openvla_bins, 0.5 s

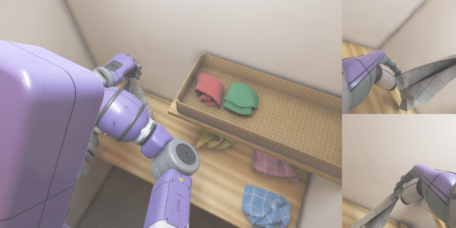R -130 -122 800, 23 20 95, 48 -87 7, 0, tips 17 52 120, 23 59 126, 5 52 123, -12 52 122. L -204 11 950, 85 -41 34, 53 73 -44, 0, tips 14 -54 118, 21 -58 126, 2 -54 124, -13 -50 122. Base. Camera 1748, -5 -49 -87

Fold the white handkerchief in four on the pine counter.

128 128 128 128 128 128 0 128 128 128 128 128 128 128 128 128 128 128 128 138 130 124 138 131 165 0 128 128 128 128 128 128 128 128 128 128 128 128 128 128 128
